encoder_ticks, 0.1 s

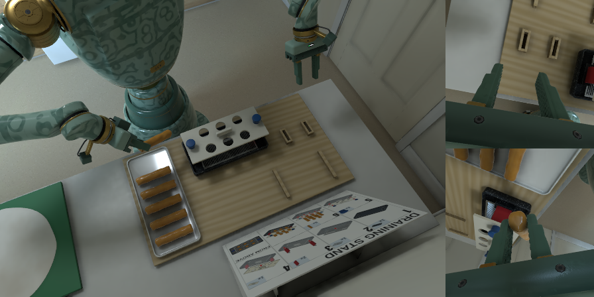R joints 66 77 -70 134 100 -66 -31, 388 -221 156, 24 46 -86, -93 -16 -34, 21. L joints 57 49 -40 105 92 -105 -127, 562 277 180, 42 -15 -89, -33 -94 0, 44. Torso joints 318. Base. Camera 843 -305 912, -34 28 -89, 68 73 -3
2799,2927,1256,3578,3181,1299,1696,21,2694,2603,1598,3245,3093,856,598,44,318,0,0,2048

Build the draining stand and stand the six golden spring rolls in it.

2877,2817,1264,3586,3179,1138,1755,20,2694,2603,1598,3244,3093,857,597,44,318,0,0,2048
